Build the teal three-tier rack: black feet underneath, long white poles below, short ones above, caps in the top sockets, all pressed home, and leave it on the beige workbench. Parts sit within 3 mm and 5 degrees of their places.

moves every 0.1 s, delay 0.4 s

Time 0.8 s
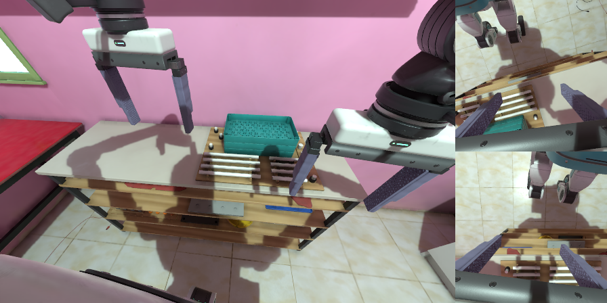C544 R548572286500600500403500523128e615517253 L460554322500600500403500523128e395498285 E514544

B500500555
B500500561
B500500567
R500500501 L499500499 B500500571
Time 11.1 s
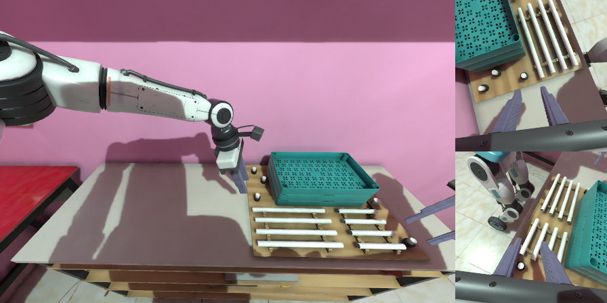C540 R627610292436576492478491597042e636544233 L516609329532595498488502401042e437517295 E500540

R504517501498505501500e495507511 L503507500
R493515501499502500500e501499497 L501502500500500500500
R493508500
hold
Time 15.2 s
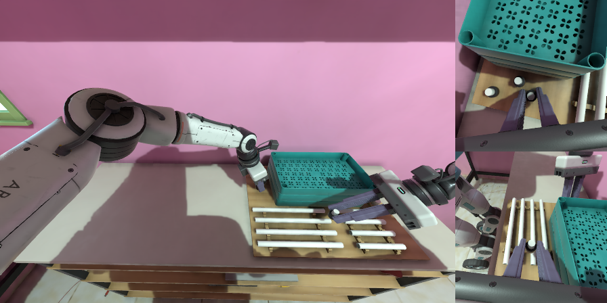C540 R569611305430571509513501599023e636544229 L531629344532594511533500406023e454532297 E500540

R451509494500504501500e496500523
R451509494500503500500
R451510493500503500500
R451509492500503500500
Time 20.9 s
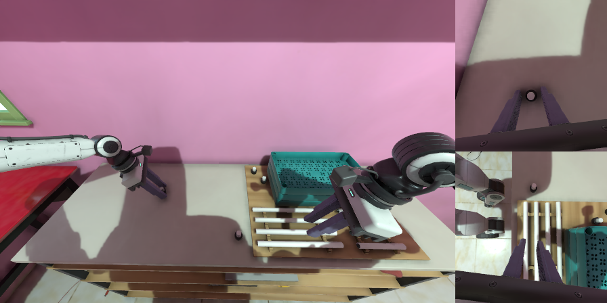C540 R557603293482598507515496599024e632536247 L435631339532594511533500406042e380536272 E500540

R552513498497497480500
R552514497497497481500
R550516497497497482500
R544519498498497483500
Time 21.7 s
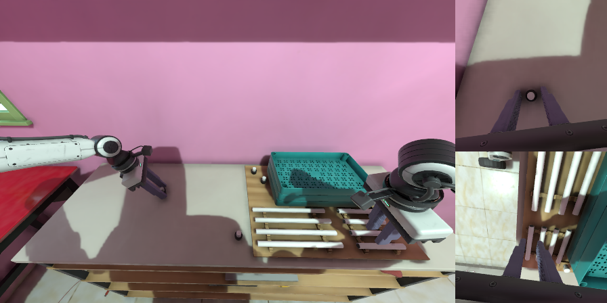C540 R601611290536593499503500600024e634539243 L435631339532594511533500406042e380536272 E500540

hold
R500501500
R500502500 L500498500
R500507500 L496489499
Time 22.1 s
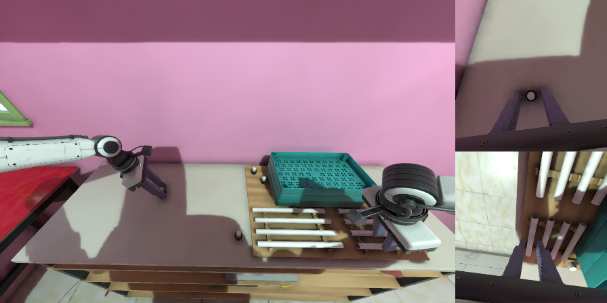C540 R606618290542591499501500600024e633540244 L435632339532594511533500406042e380536272 E500540

R500513500 L496478498
R500516500 L510474500500502499500
R499517500 L527477502500504498500
R500517500 L541486504500505497500e516492516
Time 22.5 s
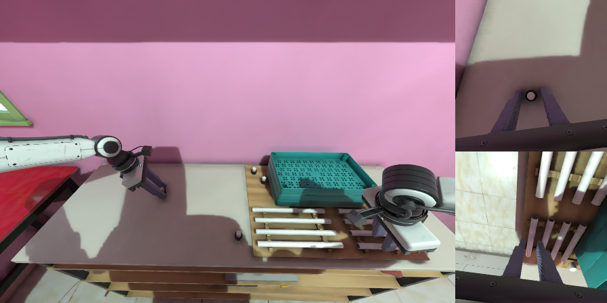C540 R606619290542591500501500600024e633540244 L434631339532594511533500406042e379535272 E500540

R500514500500500501476 L548493506501505497500
R500508500 L551496507501505497500
R499502500500500500500 L551497507500505497500
L550497507500505496500
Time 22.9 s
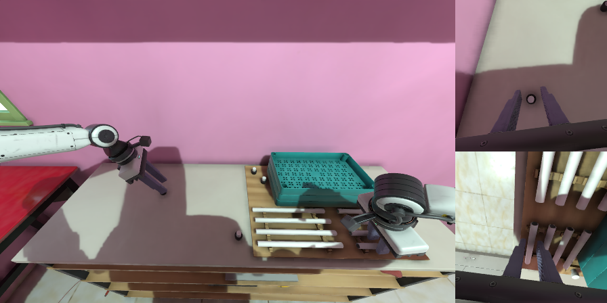C540 R605626290542591499501500600024e633542246 L441621340535593510529499404042e382531274 E500540

R500500500 L550496507501505496500e528501520
L550496507501505497500
L551496507501505497500
L551497507501505496500
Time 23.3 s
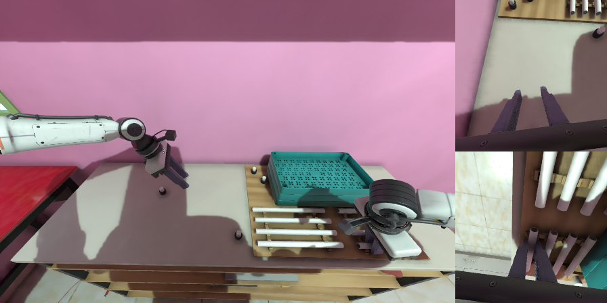C540 R605629290542591499501500600013e632542247 L464618343539592508522499402042e393532284 E500540

L550496507501505496500
L550496507501505497500e538506514
L550497506501505497500e541506513
L550497506501505496500e540509510
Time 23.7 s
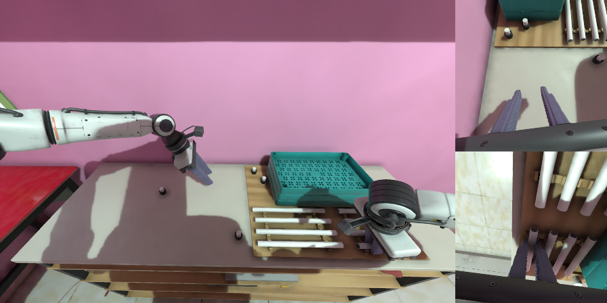C540 R605629290542591499501500600013e632542247 L486617346544589505514499401042e408534293 E500540

L550497507501505496500
L548500507501504497500
L543506505501503497500
L531512503501502498500
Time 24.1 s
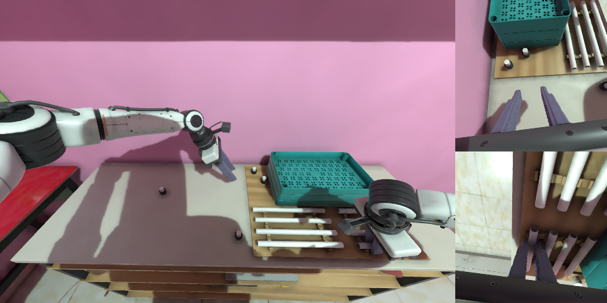C540 R605629290542591499501500600013e632542247 L509615349549587502505499400042e425538298 E500540

L518515501
L508510501
hold
hold
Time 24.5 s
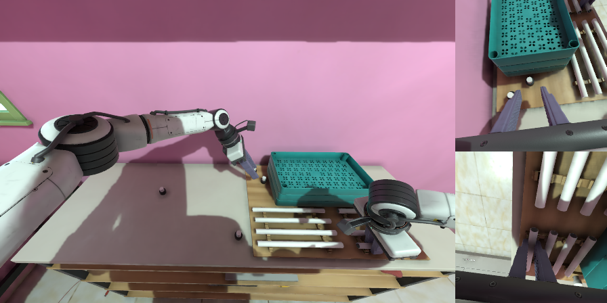C540 R605629290542591499501500600013e632542247 L529617351553585499499499400042e443545299 E500540

L499500500
L500502500
L505508500
L510515500
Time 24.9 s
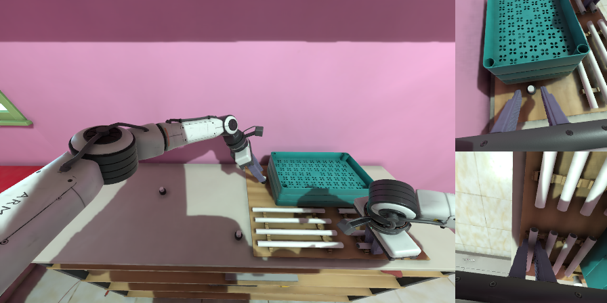C540 R605629290542591499501500600013e632542247 L532620351553585499499500400042e446547299 E500540

L511518500
L510517500
L506510499
hold
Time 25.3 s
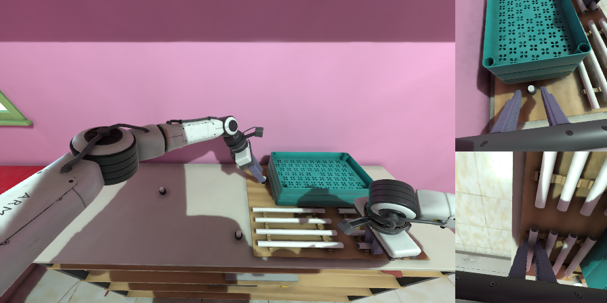C540 R605629290542591499501500600013e632542247 L534623351553585499499500400042e449550298 E500540

hold
L499500501500500500460
L500500501500500500460
L501500499500500500460
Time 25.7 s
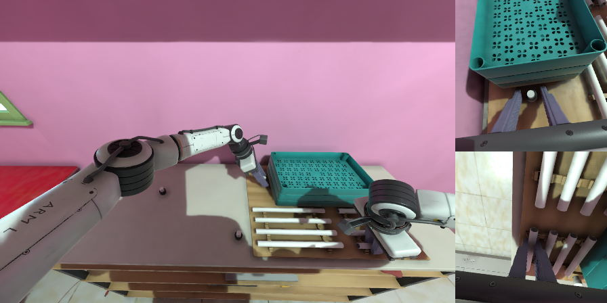C540 R605629290542591499501500600013e632542247 L537628351553585499499500400042e452553297 E500540

L500500499
L499500500500500500476
hold
hold
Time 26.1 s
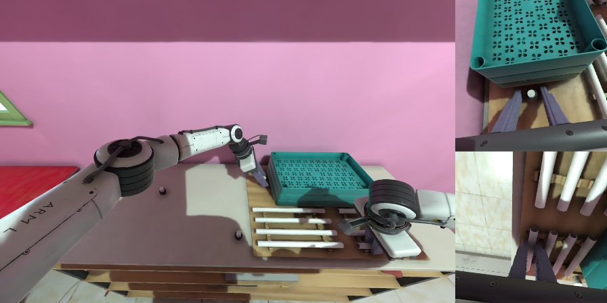C540 R605629290542591499501500600013e632542247 L537628351553585499499500400034e453553297 E500540

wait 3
L500487500
L496474499e488480504
L481473492e467473506
Re500501500 L466481483e449474505
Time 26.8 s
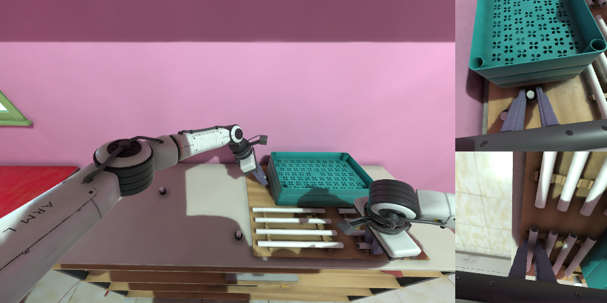C540 R605629290542591499501500600013e632542247 L537628351553585499499500400023e452553297 E500540

L457490478e442480500
L453499475e444485495
Re500498501 L451502474
L450502474
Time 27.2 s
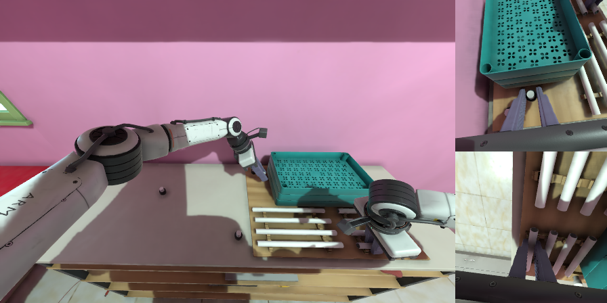C540 R605629290542591499501500600013e632542247 L531619349553585500499501400023e438543299 E500540

L451502475
L451504475
L451502476
L451502475
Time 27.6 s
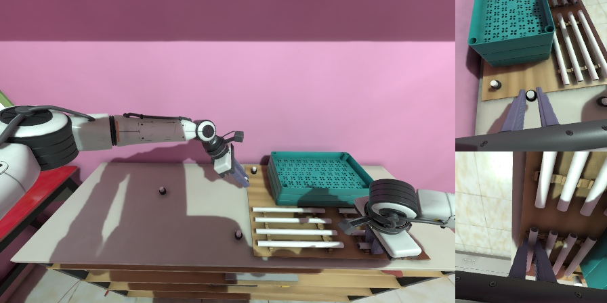C540 R605629290542591499501500600013e632542247 L511619338553585500499501400023e414536295 E500540

L451503475
L451503475
L451502476
L452502476e466501461
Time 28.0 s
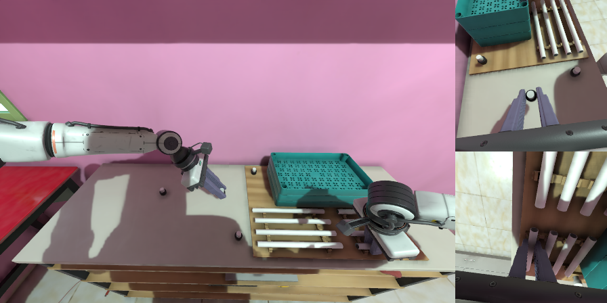C540 R605630290542591499501500600013e632542247 L489620327553584500499500400023e393536285 E500540

L452503475
L452503475
L451502476
L452503477
